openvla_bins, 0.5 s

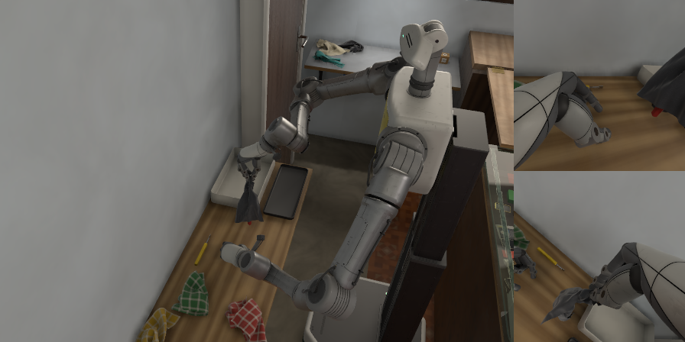R -28 22 1657, 0 76 65, -99 -9 9, 0, tips 17 40 135, 25 53 135, 6 53 136, -11 51 132. L -68 281 1686, 19 9 98, 96 19 -21, 20, tips 14 -26 134, 17 -75 136, 7 -47 80, -11 -44 71. Base. Camera 1371, 1 -75 -66

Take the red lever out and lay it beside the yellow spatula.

126 127 129 127 182 176 0 128 128 127 128 128 128 128 128 128 128 128 128 128 128 128 128 128 128 48 128 128 128 128 128 128 128 128 128 128 128 128 128 128 128
